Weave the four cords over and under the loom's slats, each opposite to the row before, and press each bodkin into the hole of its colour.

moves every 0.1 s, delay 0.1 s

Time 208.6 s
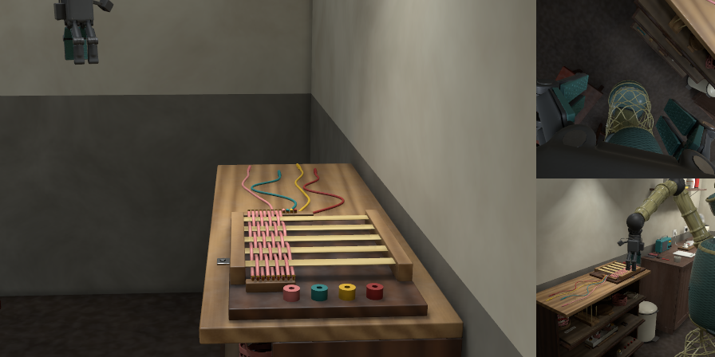C515 R397539640500600500542500409112e404437528

hold
B502500502
B508500509
B516500518
B524501526
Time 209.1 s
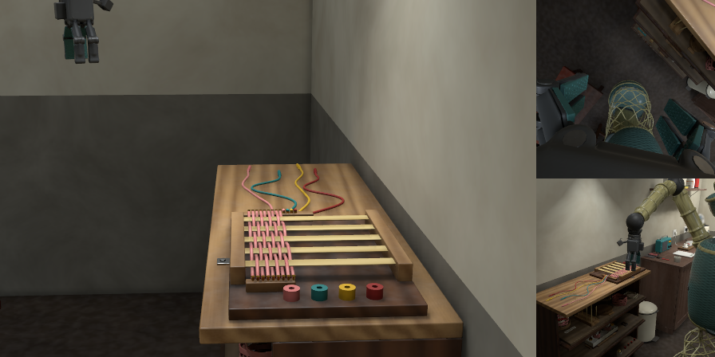C515 R397538642501600500544500410112e406437530

R501501502 B532501534
B539501540
B546502548
R500501501 B552503556
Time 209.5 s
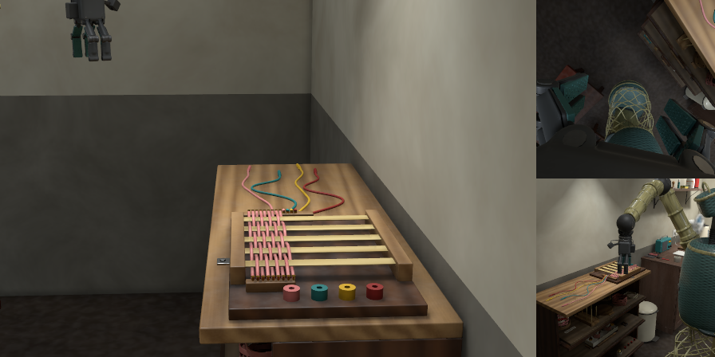C515 R399538660501600500554500416112e419437547

B557503560
B561503563
B565504568
R499500501 B567504571
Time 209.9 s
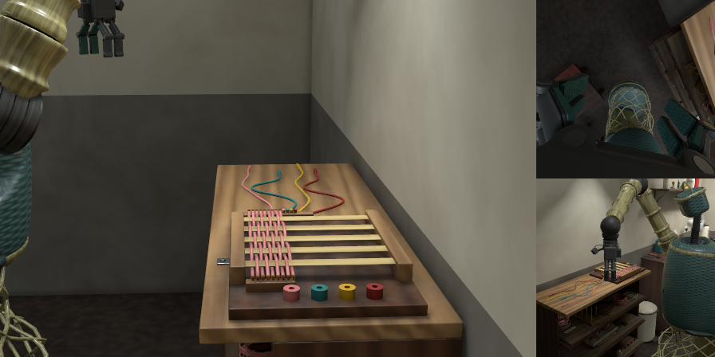C515 R397539689501600500569500428112e437437581

B569505572
B570505573
B569505571
B567505570
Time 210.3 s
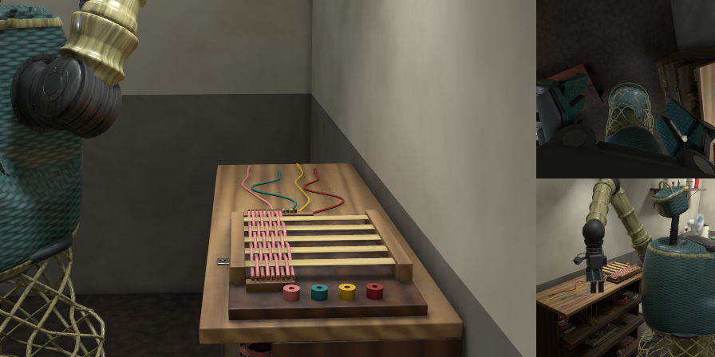C515 R387539723501600500584500445112e451437626

B565504567
B562504563
B558504561
B553503555
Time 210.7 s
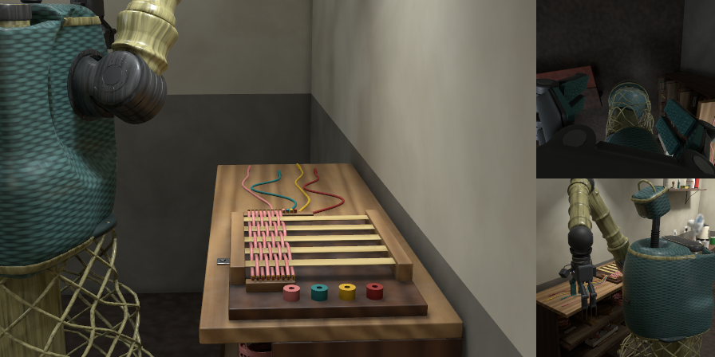C515 R372539751500600500593500464112e455437671

B547503547
B540502542
R500499499 B533502534
B526502527
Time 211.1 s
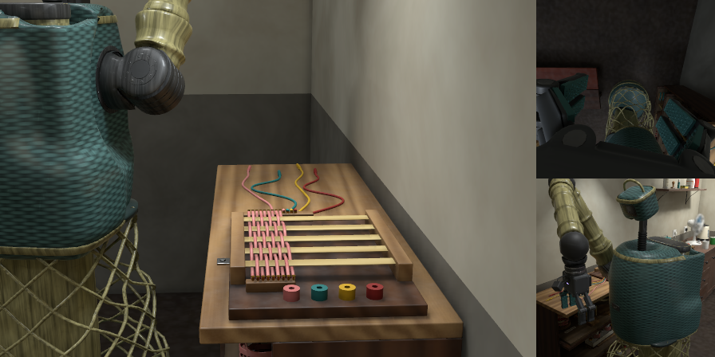C515 R359539769501600500597499478112e452437703

B518501517
R501499498 B509501508
B503501503
R501499498 B500501498
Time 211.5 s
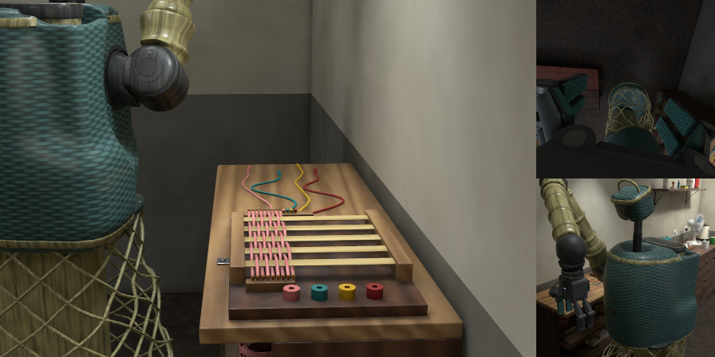C515 R355539775501600500598499482112e450437716

B499501491
B499501485
B500501479
B500501472
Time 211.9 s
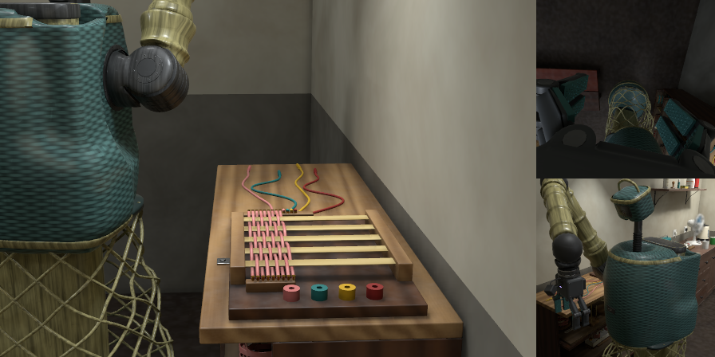C515 R360539775501600500598499478112e452437714

B500501465
B500501460
R501499500 B500501455
B500501450
